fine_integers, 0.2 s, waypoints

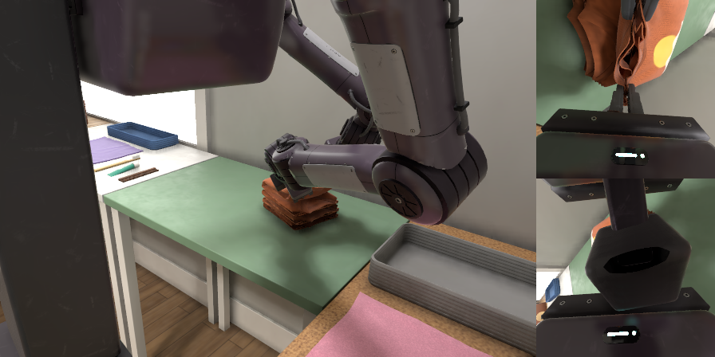R 467 156 109, 63 42 -65, -12 -77 -62, 6. L 574 138 106, 31 56 -77, 13 77 62, 7. Base. Camera -176 -428 482, 64 67 -38, 73 -68 2
46697,15560,10851,-23779,4437,-7985,590,57416,13795,10561,3255,27096,9210,684,0,0,0

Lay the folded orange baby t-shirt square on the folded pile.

46650,15342,10584,-23751,4452,-7983,710,57379,13617,10367,3258,27075,9230,643,22,-30,-6
